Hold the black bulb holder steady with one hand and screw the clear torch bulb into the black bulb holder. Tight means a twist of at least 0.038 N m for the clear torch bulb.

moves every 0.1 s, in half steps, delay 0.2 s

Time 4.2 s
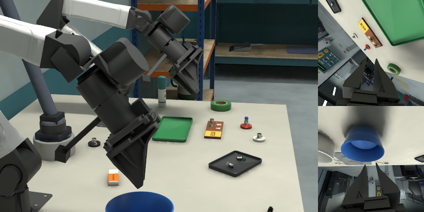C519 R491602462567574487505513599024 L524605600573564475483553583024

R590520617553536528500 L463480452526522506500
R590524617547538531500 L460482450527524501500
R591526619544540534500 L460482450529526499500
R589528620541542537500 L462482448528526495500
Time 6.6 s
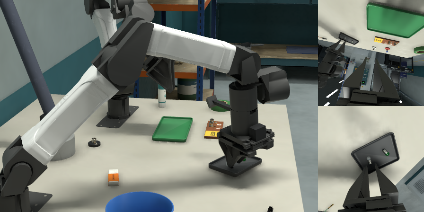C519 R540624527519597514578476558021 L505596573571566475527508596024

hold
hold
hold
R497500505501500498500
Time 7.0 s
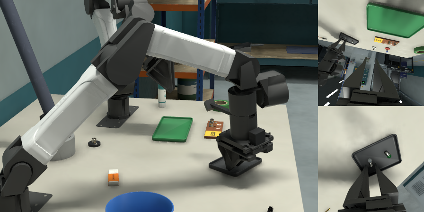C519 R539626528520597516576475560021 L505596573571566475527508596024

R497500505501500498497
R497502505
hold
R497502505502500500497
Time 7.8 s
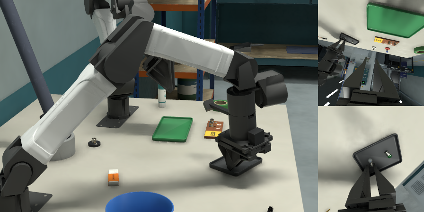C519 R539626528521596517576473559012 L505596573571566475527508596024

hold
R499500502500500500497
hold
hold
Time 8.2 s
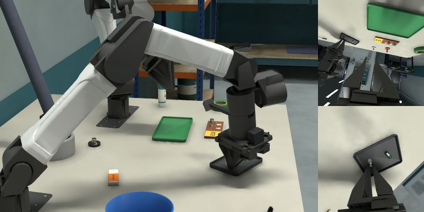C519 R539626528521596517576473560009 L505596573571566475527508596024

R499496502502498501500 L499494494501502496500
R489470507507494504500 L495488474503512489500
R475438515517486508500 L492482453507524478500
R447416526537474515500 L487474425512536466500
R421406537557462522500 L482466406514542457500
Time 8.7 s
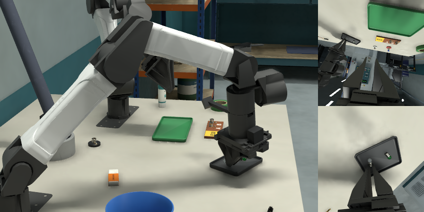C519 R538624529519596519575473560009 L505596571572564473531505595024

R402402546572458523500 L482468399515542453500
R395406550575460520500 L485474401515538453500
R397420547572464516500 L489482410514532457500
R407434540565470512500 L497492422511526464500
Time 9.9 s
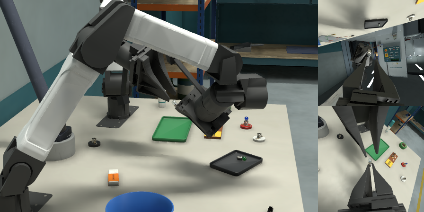C519 R507597543481555581559440554009 L504590541580535450560471575024

L500508498500502500500
L499510496498502500497
L503512495498502499500
L509512494498502499500
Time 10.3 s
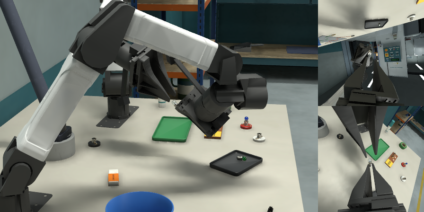C519 R507597543481555581559440554009 L503590541579534449560470574018

L508514492498504499500
L508514492498504499500
L507512494498504499500
L507510496
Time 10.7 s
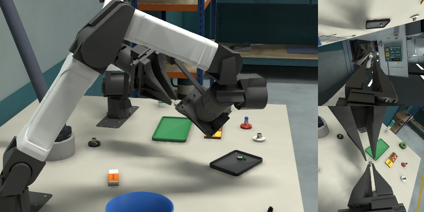C519 R507597543481555581559440554009 L504592540579533448561471574018

hold
hold
hold
L500504500500500500497
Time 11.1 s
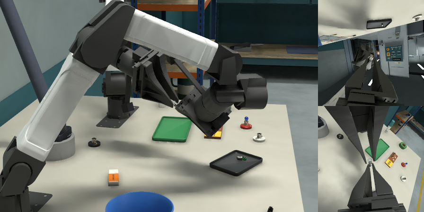C519 R507597543481555581559440554009 L505593539578532446562472574018

hold
hold
L502504501500500500497
hold
L500504500502500500497
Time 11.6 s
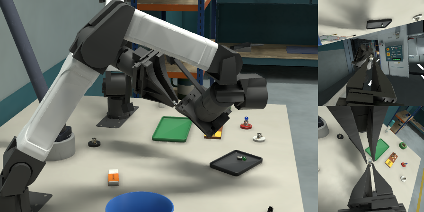C519 R507597543481555581559440554009 L505593539578531446562472574015

hold
L502502500500500500500
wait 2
R497494503501498498510
hold
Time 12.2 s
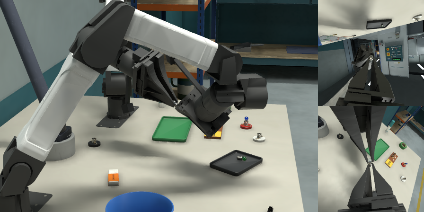C519 R507597543481555581559440554009 L505593539578531446562472574010

hold
hold
R496498501 L498500500
R488514501501492496500 L484488508499500502500
R476532502502484491500 L466478519500502508500
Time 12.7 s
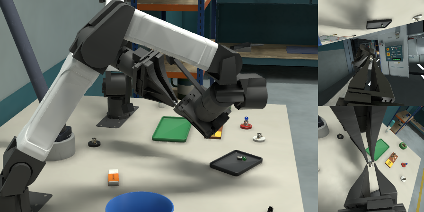C519 R507597543481555581559440554019 L505593539578531446562472574010

R457542511505466480500 L437478529500508523500
R440548524507448471500 L418486535499510537500
R426550533509436465500 L406504543503510551500
R423548538513432464497 L403522548508506556500
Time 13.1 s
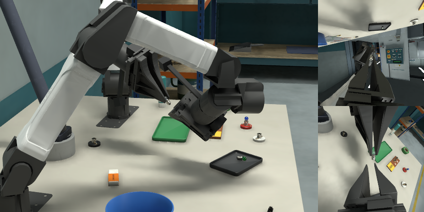C519 R502601544475555580546435560019 L498591542574538444566477572010

R423544538517432463500 L401536550514500556500
R424542540520430464497 L402544552518494555500
R422542541522430465500 L404546552522486552500
R422544541523430467497 L407550549525480549500
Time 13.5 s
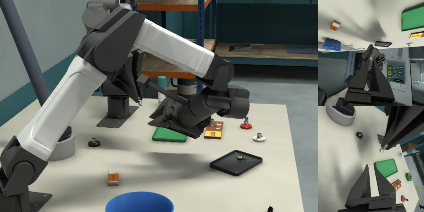C519 R489609551456556571505423564013 L481596549555562445572497569010

R419546539526430471500 L414554545529476542500
R421546537528432472497 L425556538530474536500
R428546533529436476500 L438554530526474528500
R437544529528442478497 L450550521522476521500
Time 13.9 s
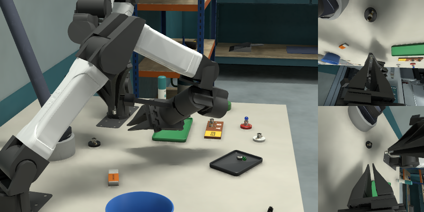C519 R475616558440555558467417545003 L465605557540583461564506577010

R450540523523452484500 L464544513516482514500
R463534518517462487500 L475538506512488507500
R478522510510476491500 L487526505
L495516503504496501500
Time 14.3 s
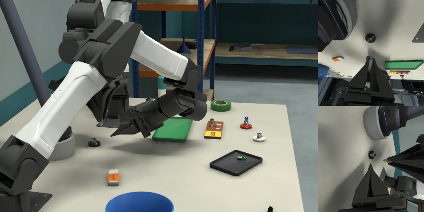C519 R465622563430554546447417517000 L457613560532591476552504585010

R496506501 L499508504
R498506500498498500500
hold
L499504502
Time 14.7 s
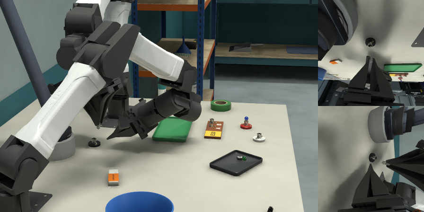C519 R463624564428555542444418510000 L456615561532592478550503586010

R500502498
R489500505 L494508501
R480498511500500500500 L490510502502502501500
R472498513 L486512502
R471498516 L486512502
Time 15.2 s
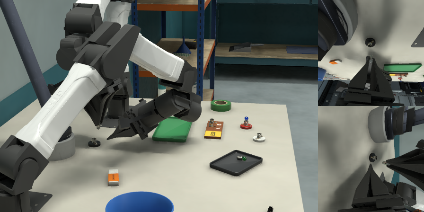C519 R463624564428555542444418510000 L456616561532592478550503586010

R471498516 L488514501502502500500
R473502517 L490514502
R476506512 L492514502502502500500
R482512509 L494512501
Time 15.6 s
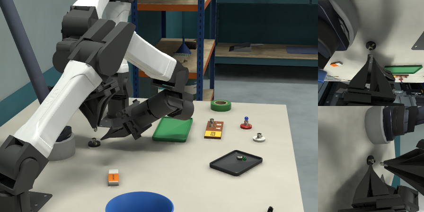C519 R458625567428555542444418511000 L454617561532592479552502586010

R488518503500498500500 L496510501502502500500
R498520500500498498500 L498510500
R505530497496496493500 L498508500502502500500
R509544494495494489500 L499508502
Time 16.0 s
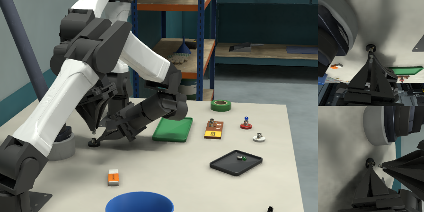C519 R455627568428555542444418511000 L453619561532592479553501585010

R514558490494494483500
R518570489493492479500
R520570489
hold
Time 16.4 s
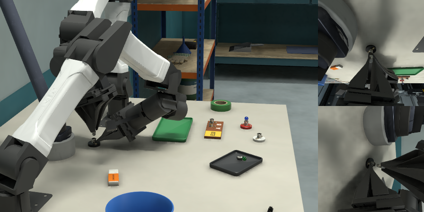C519 R455627568428556541443418511000 L453620561532593479553501585010

hold
R515548492496494485500
R511528493499496490500
R503508495501498496500
R499494496502500500500
R500490500
R503490505
R506492509
R505496513503500497500
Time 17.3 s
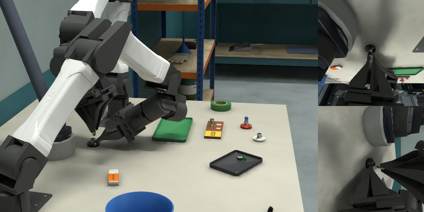C519 R454627568427554542445417511000 L453620561532593479553501585010

hold
hold
hold
R499506504 L500504500500502500500
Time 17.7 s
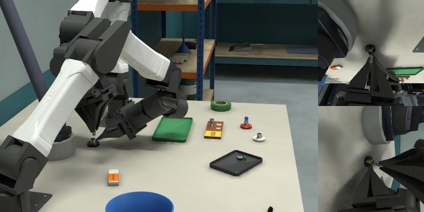C519 R455626569428555542444418510000 L453620561532593479553501585010

R497510505 L500504500498500499500
R497512503 L498504500
R498512500498498500500 L498502500497500497500
R499516496 L498502499
R501520496498498499500 L498502499498502499500
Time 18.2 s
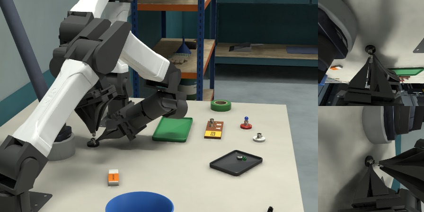C519 R455627570428555542444418510000 L453620561532592479553501585010

R503528495496496493500
R508542492495496487500
R515556488494494483500
R519568487493492479500
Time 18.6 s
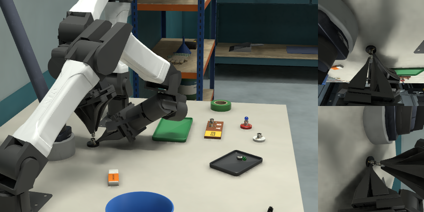C519 R455628569427555541444418510000 L452621561533592478553502585010

R519568487492492477500
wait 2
L500504500
L500508500
L500508500498502499500
L498508500497502497500
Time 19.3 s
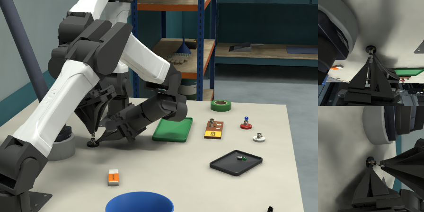C519 R455628569427555541444418511000 L452621561533592478553502585010

L500508500497502497500
L500506500498502499500
L501508504
L500508506501502498500
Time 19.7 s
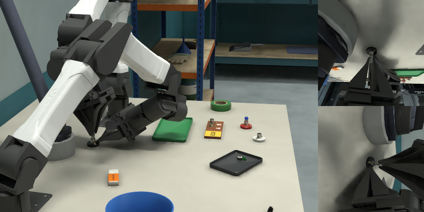C519 R455628569427555541444418512000 L452622560533591476554502584010

L502508508
hold
hold
L501504506500542498500
L500502506497586497500
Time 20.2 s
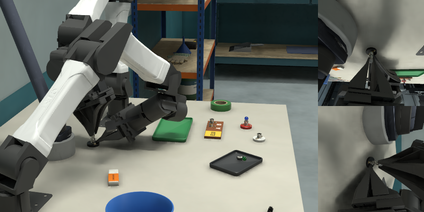C519 R455628569427555541444418512000 L452622561534591475555503584010

L498502509497616495500
L498502509499624494500
L500504508499624494500
L499504511500624494500
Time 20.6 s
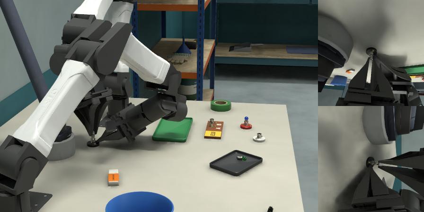C519 R455628569427555541444418512000 L452622560523589461582503557010

L499504513500624494500
L499506513500624494500
L501504512503624495500
L501504512503618495500
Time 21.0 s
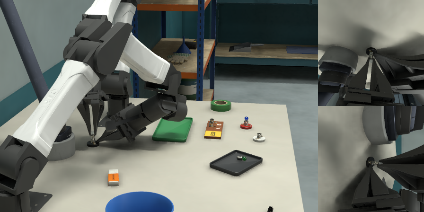C519 R455628569427555541444418512000 L452621560495587452599499487010

L501504512503586495500
L499502513505544497509
L498498507509482502500
L498492499508430508500
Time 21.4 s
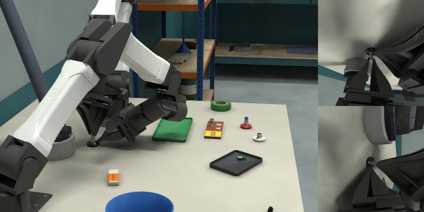C519 R455628569427555541444418512000 L452622560470587462573495431010

L499494496509398510500
L497498497504386509500
L500502500504382507500
L500502500504382507500
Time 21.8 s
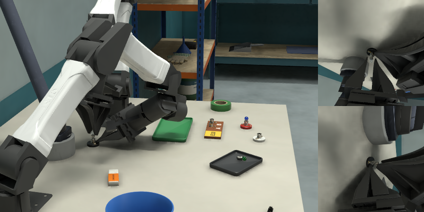C519 R455628569427555541444418512000 L452621560477589460586499448019

L502502500502382508500
L501500498501384506500
L501500496501384504500
L501498496501382504500
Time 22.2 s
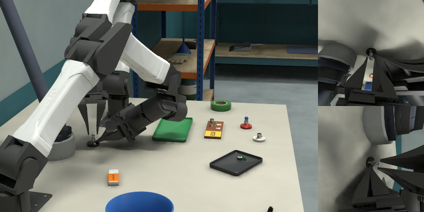C519 R455628569427555541444418512000 L452622561504590456598504517019

L501500498501382504500
L503500497501388504497
L503500497500420502500
L501498498500454500500
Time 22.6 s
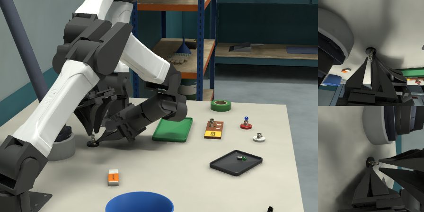C519 R455628569427555541444418512000 L452622561528591470564506577019

L500498498500482498497
hold
L502500500500498498497
hold
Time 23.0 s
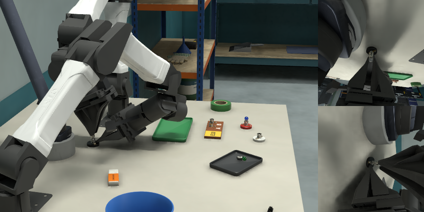C519 R455628569427555541444418512000 L452622561536592482532506595013

L500500500500500498497
hold
hold
L500500502500544500500
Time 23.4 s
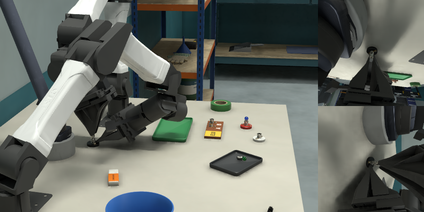C519 R455628569427555541444418512000 L452622561536592482531506595010

L499502504498590499500
L496504507498626499500
L496504509499636496500
L495506512500640494500
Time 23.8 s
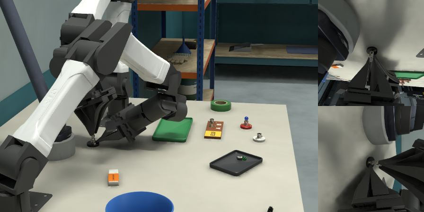C519 R455628569427555541444418512000 L452622560529591470559507581010

L495506514500642494500
L496508516501644496500
L496508517503642495500
L496508517503642495500
